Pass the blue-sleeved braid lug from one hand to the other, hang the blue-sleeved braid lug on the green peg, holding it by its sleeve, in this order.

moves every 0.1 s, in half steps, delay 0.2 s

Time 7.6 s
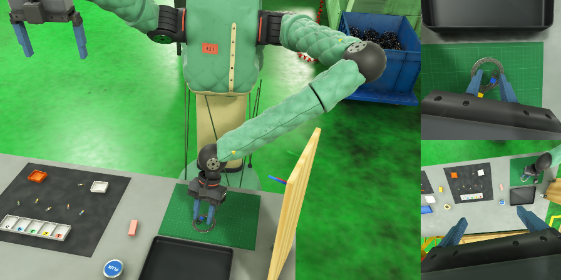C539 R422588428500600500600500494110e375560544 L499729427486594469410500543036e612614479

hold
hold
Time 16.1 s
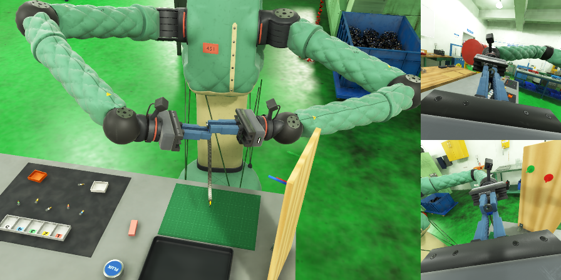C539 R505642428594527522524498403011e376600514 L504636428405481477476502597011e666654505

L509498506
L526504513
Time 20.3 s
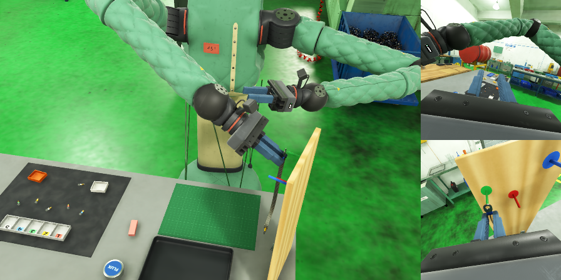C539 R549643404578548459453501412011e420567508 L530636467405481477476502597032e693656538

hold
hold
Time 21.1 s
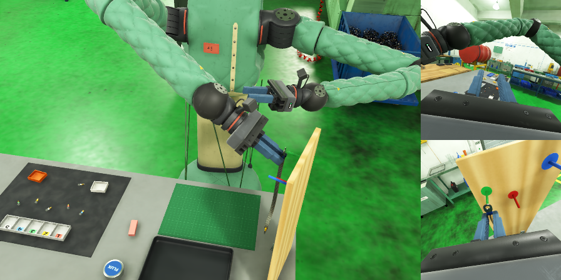C539 R548643404578548459453501412011e420567508 L530636467405481477476502597032e693656538

R506500498
R509498499
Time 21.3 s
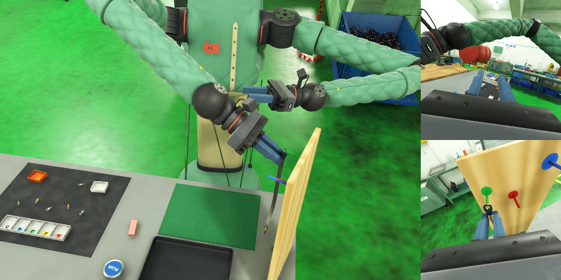C539 R548643404578548459453501412011e420567508 L530636467405481477476502597032e693656538

R510496498
R514496495
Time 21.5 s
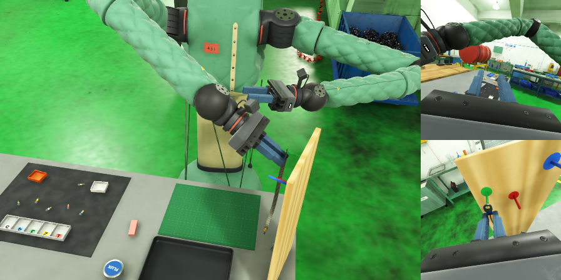C539 R550643404578548459453501412011e421567508 L530636467405481477476502597032e693656538

R517498493
R518498490
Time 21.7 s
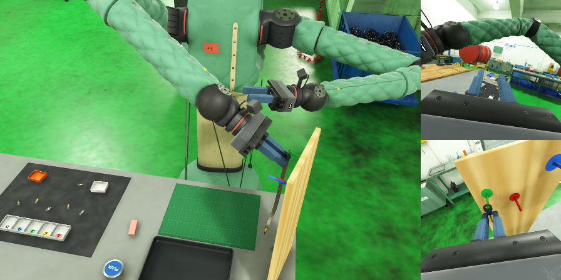C539 R551643403578548459453501412011e422567507 L530636467405481477476502597032e693656538

R516498491
R511500495
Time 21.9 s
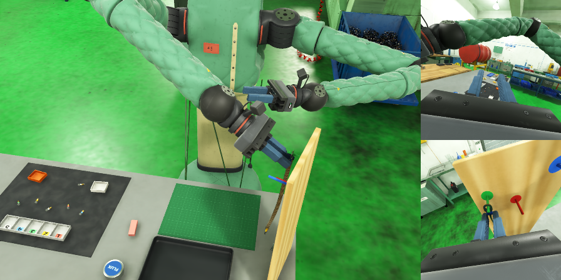C539 R553643402578548459453501412011e424567506 L530636467405481477476502597032e693656538

R508500497
hold
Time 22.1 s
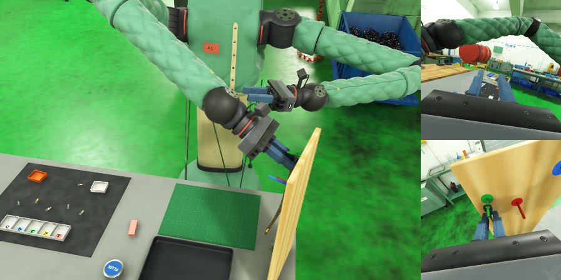C539 R555643401578548459453501412011e426568505 L530636467405481477476502597032e693656538

R500498503
hold
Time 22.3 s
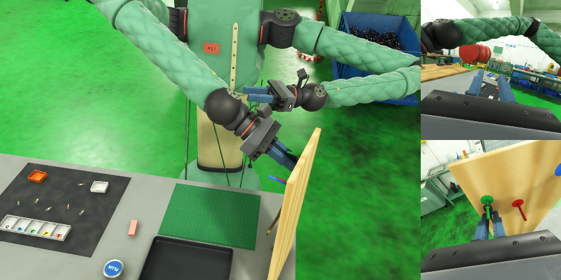C539 R556644400578548459453501412011e427568505 L530636467405481477476502597032e693656538

hold
hold
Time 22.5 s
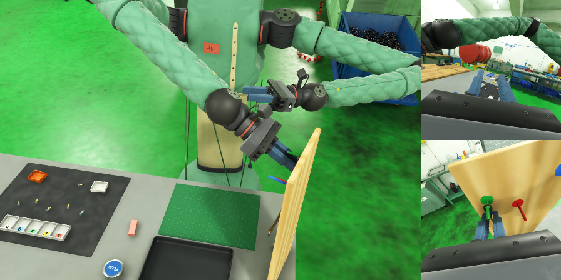C539 R556644400578548459453501412011e427569505 L530636467405481477476502597032e693656538

hold
hold
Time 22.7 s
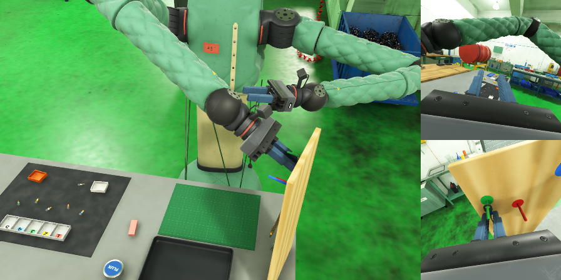C539 R556644400578548459453501412011e427569505 L530636467405481477476502597032e693656538

hold
hold
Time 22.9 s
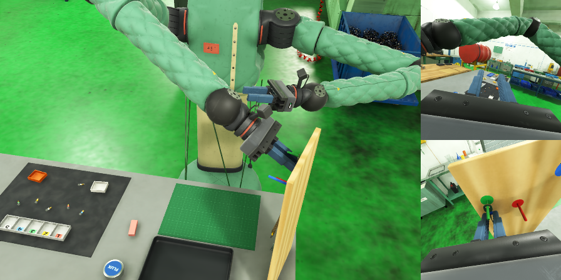C539 R556644400578548459453501412011e427569505 L530636467405481477476502597032e693656538

hold
hold
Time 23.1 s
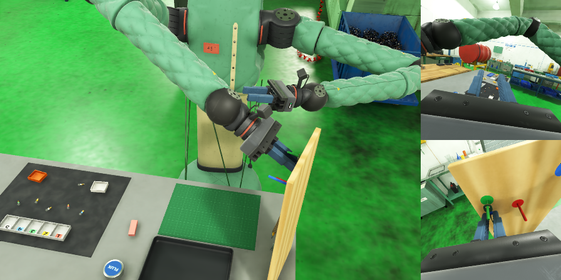C539 R556644400578548459453501412011e427569505 L530636467405481477476502597032e693656538

hold
hold
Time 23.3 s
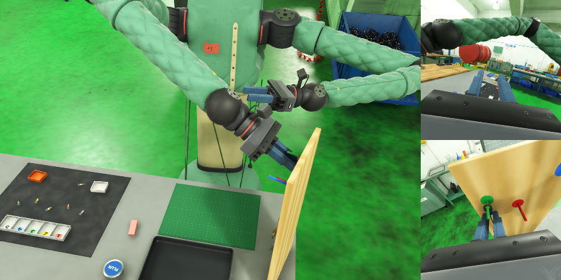C539 R556644400578548459453501412011e427569504 L530636467405481477476502597032e693656538

hold
hold
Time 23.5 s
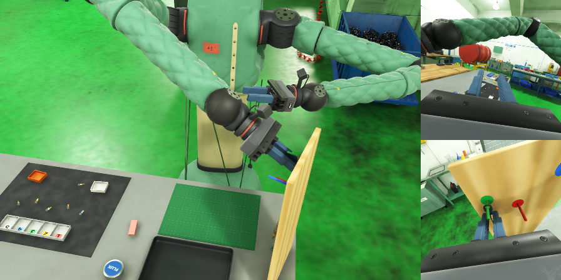C539 R556644400578548459453501412011e427569504 L530636467405481477476502597032e693656538

hold
hold
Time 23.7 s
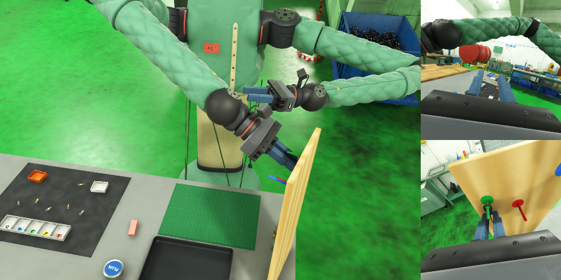C539 R556644400578548459453501412011e427569504 L530636467405481477476502597032e693656538

hold
R498498504501500502525
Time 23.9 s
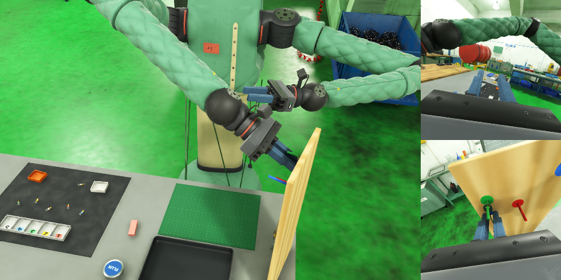C539 R556644400578548459453501412011e427569504 L530636467405481477476502597032e693656538

hold
hold
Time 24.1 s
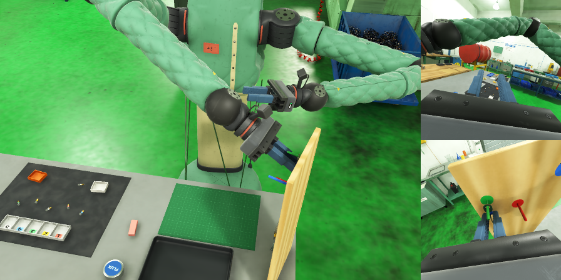C539 R556644400578548459453501412011e427569504 L530636467405481477476502597032e693656538

hold
hold
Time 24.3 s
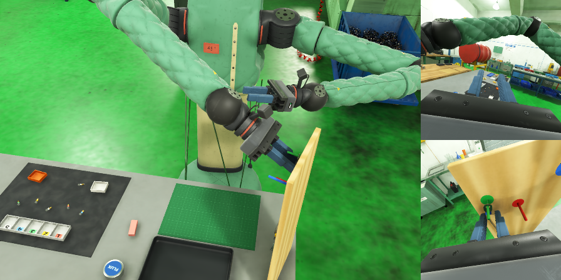C539 R556644401577549459453501412030e428568505 L530636467405481477476502597032e693656538

R489494505
R478494513
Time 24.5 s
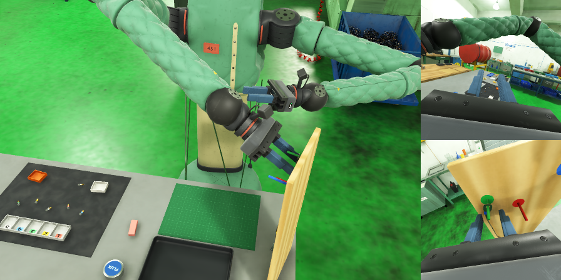C539 R556644401577549459453501412036e428568505 L530636467405481477476502597032e693656538

R457490525
R439488535
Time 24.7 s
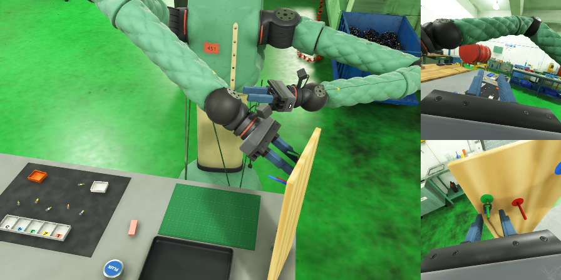C539 R555644401577549459453501412036e427568505 L530636467405481477476502597032e693656538

R427480542
R425476543
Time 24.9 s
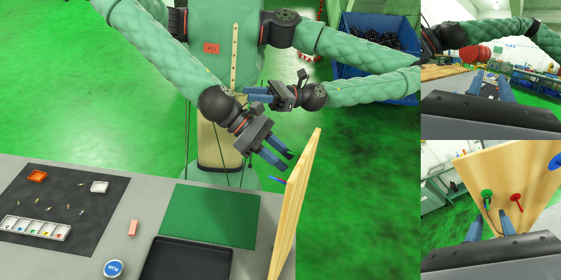C539 R550643404577549459453501412036e423567507 L530636467405481477476502597032e693656538

R438476534
R458482524
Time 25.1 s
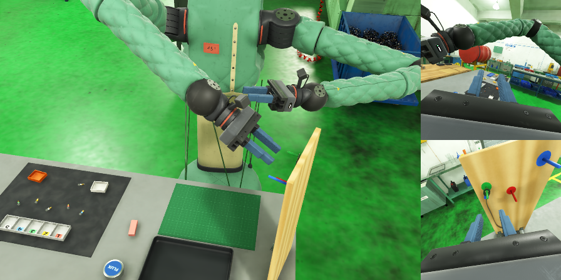C539 R544642407577549459453501412036e415565511 L530636467405481477476502597032e693656538

R479492515
hold
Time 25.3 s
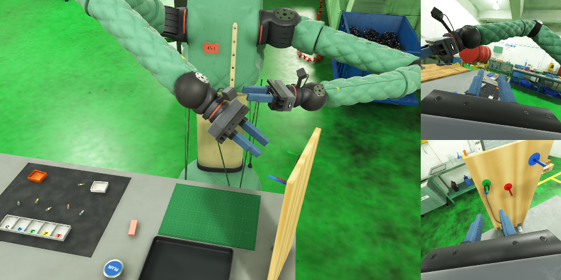C539 R536639411577549459453501412036e409563515 L530635467405481477476502597032e693656538

R497498502
hold
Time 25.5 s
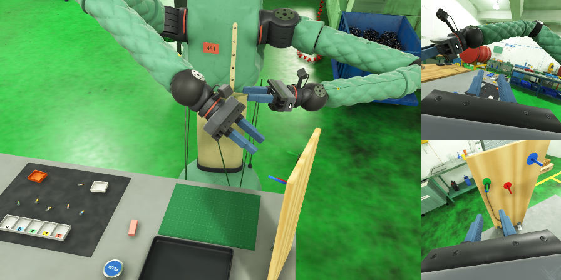C539 R535639412577549459453501412036e407563516 L530636467405481477476502597032e694656538

hold
hold
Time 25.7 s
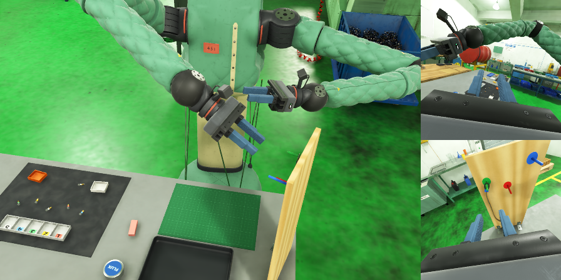C539 R535639412577549459453501412036e407563516 L530636467405481477476502597032e693656538

hold
hold
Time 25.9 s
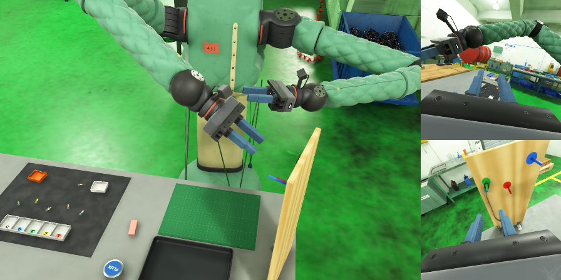C539 R534639412577549459453501412036e407563517 L530636467405481477476502597032e693656538

hold
hold
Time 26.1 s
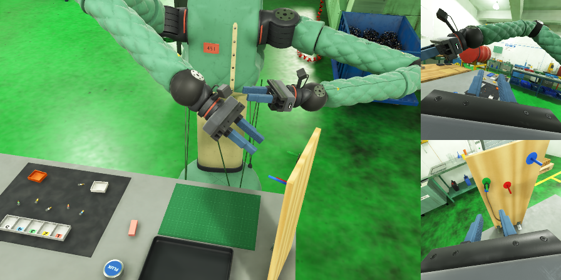C539 R534639412577549459453501412036e407563517 L530636467405481477476502597032e693656538

hold
R498496504
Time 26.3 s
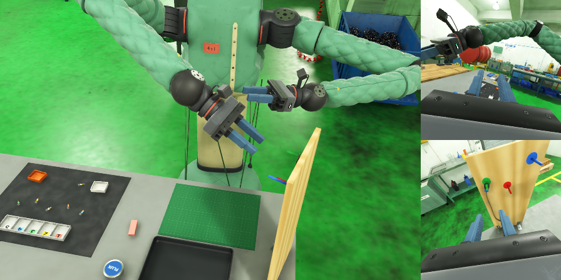C539 R535639412577549459453501412036e407563517 L530636467405481477476502597032e693656538

hold
hold
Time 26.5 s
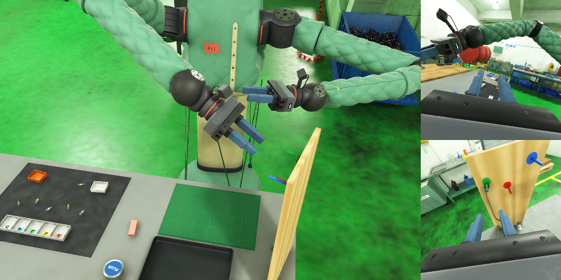C539 R535639412577549459453501412036e407563517 L530636467405481477476502597032e693656538

hold
hold
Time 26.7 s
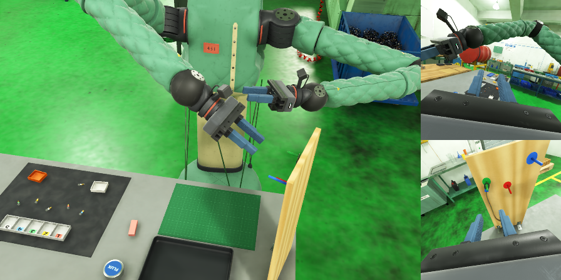C539 R535639412577549459453501412036e407563517 L530636467405481477476502597032e693656538

done
